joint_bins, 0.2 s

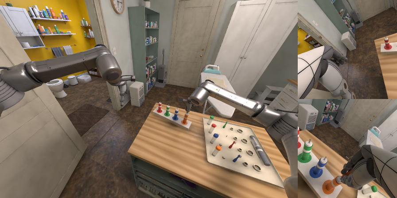R joints 51 65 -44 97 -136 78 -116, 683 -348 167, 5 -2 -100, 91 -40 5, 3, tips 17 39 134, 25 57 135, 7 60 135, -12 47 60. L joints 89 53 -65 101 -113 84 -113, 639 92 337, 0 0 -100, -100 0 0, 104, tips 9 10 133, 25 -112 135, 6 -113 135, -11 -113 131. Torso joints 786. Base. Camera 145 -9 662, 82 -7 -57, -8 -100 0

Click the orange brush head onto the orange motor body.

127 128 127 128 127 127 128 0 127 128 127 128 128 128 128 128 128 128 128 128 128 128 128 128 128 128 128 255 128 128 128 128 128 128 128 128 128 128 128 128 128 128 128 128
